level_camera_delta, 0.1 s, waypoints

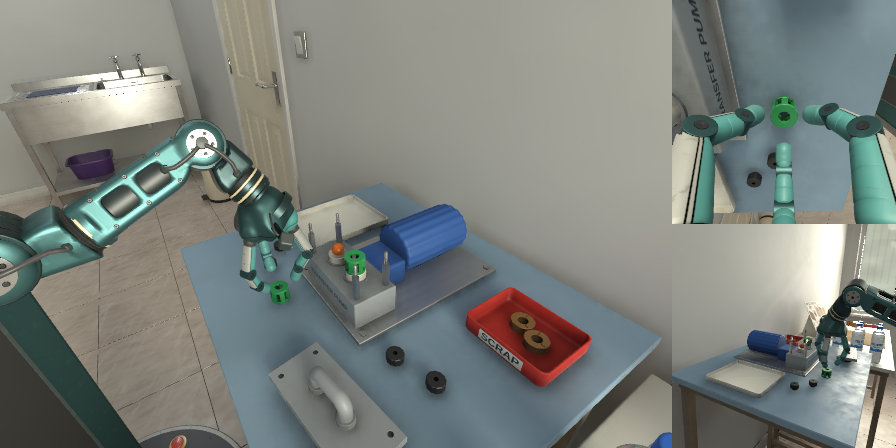R -128 377 459, 0 100 0, -100 0 2, 45, tips 0 -31 153, 26 15 152, -26 15 153. Base. Camera 435, -3 52 85, 100 6 0

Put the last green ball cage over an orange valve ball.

R500507500500501500500t500501500i500500500m500500500 B500500500
